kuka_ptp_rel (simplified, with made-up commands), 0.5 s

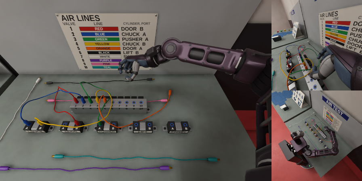R joints 92 38 -96 98 123 -35 20, 481 48 197, -44 57 -69, 79 62 1, 15, tips 14 20 91, 14 59 91, 5 37 62, -8 34 55, -18 33 50. Torso joints 678. Base. Head 0 50. Camera 129 -1 535, 64 0 -77, 0 -100 0

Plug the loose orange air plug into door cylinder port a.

PTP_REL {A1 3.93, A2 4.64, A3 -0.44, A4 1.61, A5 -7.28, A6 -5.75, A7 -7.89}
GRIP(15.3)
